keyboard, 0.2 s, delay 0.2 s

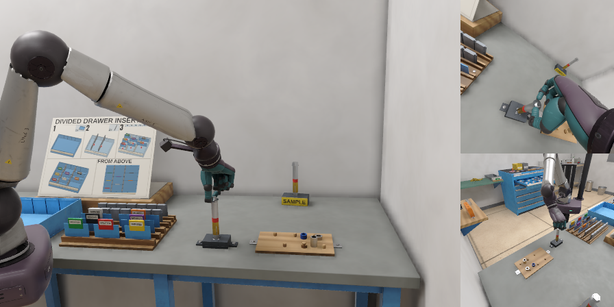R -58 347 1002, 0 100 0, 32 0 95, 10, tips 17 28 108, 18 61 108, 6 45 63, -10 43 56, -22 42 51. Base. Camera 473, -1 21 98, 100 4 0

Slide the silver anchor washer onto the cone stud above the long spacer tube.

> x1 thumb 1 -3 3 index -1 7 3
